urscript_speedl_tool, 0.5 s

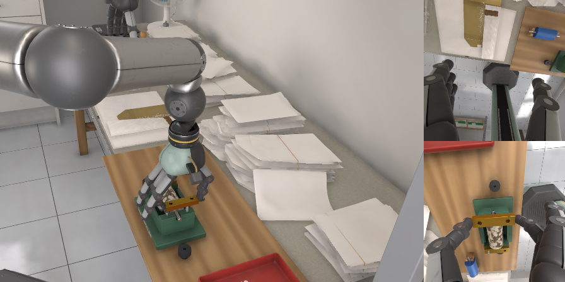R -28 588 703, -1 100 -1, -91 -1 -41, 69, tips 0 -45 145, 23 86 142, 0 41 147, -23 83 143. L -218 406 1177, 0 100 0, 48 0 -88, 126, tips 0 76 145, 23 -74 147, 0 -74 147, -23 -74 147. Base. Camera 726, 3 53 85, 100 -6 0

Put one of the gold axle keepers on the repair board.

speedl(in_tool([0.151, 0.014, 0.013, 0.00, 0.00, 0.00]), a=5) # right
rq_move(147) # right
set_thumb([0.000, 0.000, 0.000]) # right
set_index([0.000, -0.014, 0.007]) # right
set_middle([0.000, 0.000, 0.000]) # right
set_ring([0.000, -0.006, 0.003]) # right
speedl(in_tool([0.000, 0.001, 0.000, 0.00, 0.00, 0.00]), a=5) # left
rq_move(0) # left
set_thumb([0.000, 0.000, 0.000]) # left
set_index([0.000, 0.000, 0.000]) # left
set_middle([0.000, 0.000, 0.000]) # left
set_ring([0.000, 0.000, 0.000]) # left
set_base([0.000, 0.000, 0.000])
